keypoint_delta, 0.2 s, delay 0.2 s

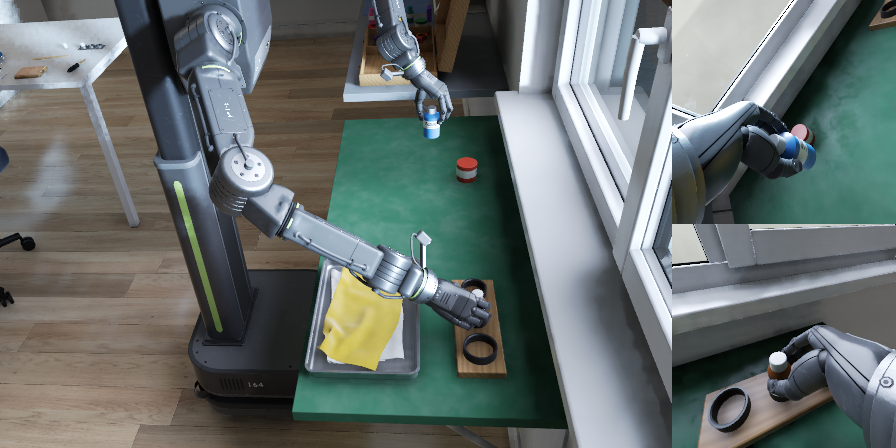R 189 835 823, 52 71 47, 68 -1 -73, 25, tips 13 20 105, 18 57 106, 4 58 105, -10 51 102, -23 54 92. L 173 734 1367, 0 100 0, -89 0 45, 33, tips 12 -14 105, 18 -60 106, 3 -61 105, -10 -54 102, -23 -56 92. Base. Camera 901, -5 61 79, 100 9 0

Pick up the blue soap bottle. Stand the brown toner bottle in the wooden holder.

R500501500511500490491501511t500505499i500497499m500499500r499499499l500500500 L500500500513500494487499506t502481496i499511498m500507498r500500500l500500500 B500500500
